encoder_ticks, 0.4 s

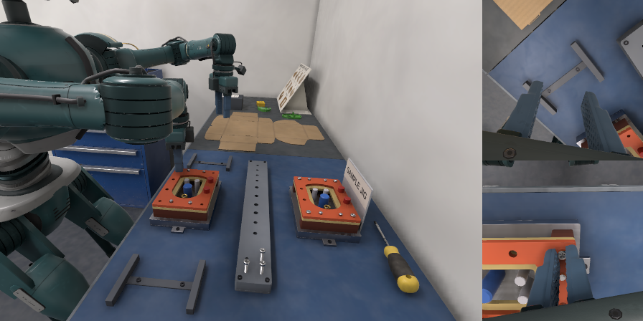R joints 90 2 -96 105 -92 84 91, 313 74 870, 0 0 -100, -21 98 0, 9. L joints 102 64 -90 113 -81 97 -93, 407 285 976, 0 0 -100, 60 -80 0, 42. Torso joints 336. Base. Camera 519 -551 1202, -5 90 -43, 100 7 4
3075,2074,953,3247,1007,3003,3081,9,3207,2775,1018,3337,1126,3156,986,42,336,0,0,2048

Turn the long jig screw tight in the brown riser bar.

3070,2074,956,3245,1008,3010,3402,0,3207,2775,1019,3337,1126,3156,986,42,337,0,0,2048
